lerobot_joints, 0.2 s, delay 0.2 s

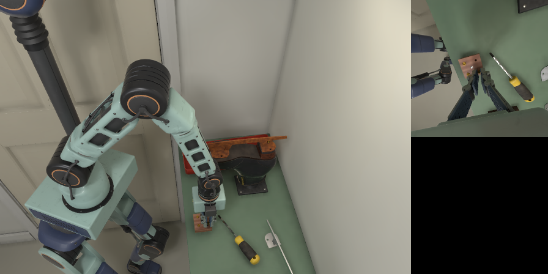R joints -12 35 8 130 -17 16 -82, 369 117 831, 0 -1 -100, 89 46 0, 8. Torso joints 388. Base. Camera 542 -382 1891, -22 61 -76, 94 34 0
{"j1.pos": -12.5, "j2.pos": 34.8, "j3.pos": 7.6, "j4.pos": 129.9, "j5.pos": -17.0, "j6.pos": 16.2, "j7.pos": -82.3, "grip.pos": 6, "t1.pos": 387.9, "forward.pos": 0.0, "left.pos": 0.0, "turn_left.pos": 0.0}

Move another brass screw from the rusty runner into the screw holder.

{"j1.pos": -13.1, "j2.pos": 35.8, "j3.pos": 7.0, "j4.pos": 129.9, "j5.pos": -17.3, "j6.pos": 15.3, "j7.pos": -81.9, "grip.pos": 5, "t1.pos": 387.8, "forward.pos": 0.0, "left.pos": -0.2, "turn_left.pos": 0.0}
